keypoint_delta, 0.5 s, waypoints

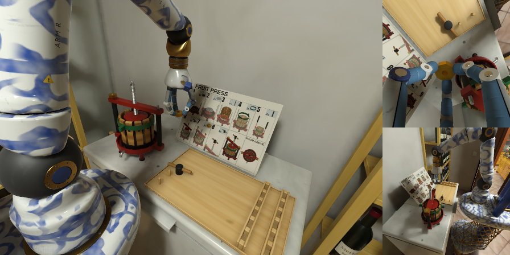R -33 265 573, 0 100 1, -99 0 16, 25, tips 0 -23 147, 16 10 145, -16 10 145. Base. Camera 514, 3 50 87, 100 -5 0

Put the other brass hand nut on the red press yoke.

R441457538479499527521500474t500516492i489488493m511487493
